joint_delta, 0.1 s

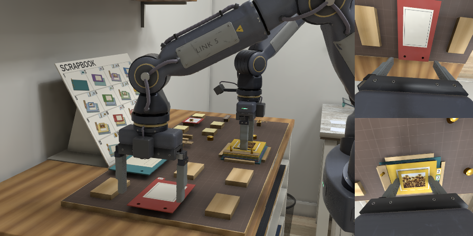R joints -29 37 2 107 -25 49 49, 392 -23 45, 0 0 -100, 1 -100 0, 77. L joints 27 32 5 80 -24 62 -102, 489 438 60, 0 0 -100, -100 -1 0, 108. Torso joints 495. Base. Camera 190 1128 374, 33 -92 -22, -94 -34 1

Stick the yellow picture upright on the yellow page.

R500500500500500500500515 B500500500
